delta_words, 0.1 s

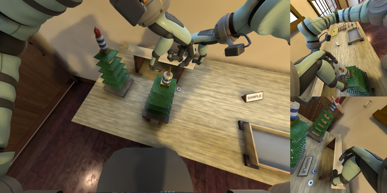R 155 252 284, 0 100 1, -70 -1 71, 20, tips 14 17 91, 14 62 91, 5 37 62. L 59 180 166, -2 97 -23, -97 -7 -24, 26, tips 13 -13 91, 13 -66 92, 6 -37 58. Base. Head 0 46. Camera 452, 0 89 46, 100 0 0

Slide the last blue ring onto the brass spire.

R left 4 down 27 near 1 cw 1 close 1t500500500i500500500m500500500 L left 13 up 34 away 14 tipaway 2 open 5t499503500i499497500m500500504 B500500500
